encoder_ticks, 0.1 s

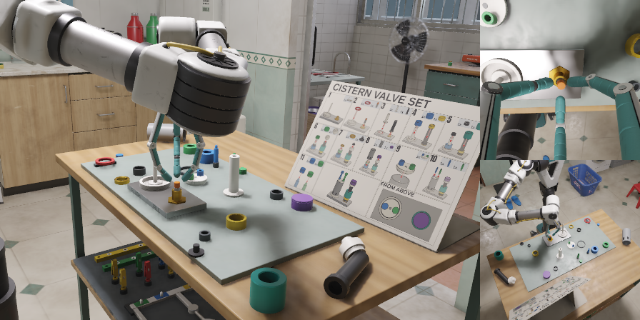R joints 56 62 -56 123 -103 104 3, 371 -242 888, -4 -6 -100, -60 -79 7, 24, tips 0 -18 199, 16 9 200, -16 10 200. Torso joints 345. Base. Camera -204 -1025 1240, 66 68 -31, 72 -69 3
2690,2754,1408,3451,876,3228,2077,24,0,-18,199,16,9,200,-16,10,200,345,0,0,2048

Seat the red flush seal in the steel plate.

2783,2730,1399,3460,945,3279,2135,54,0,-35,199,30,17,200,-31,18,200,344,0,0,2048
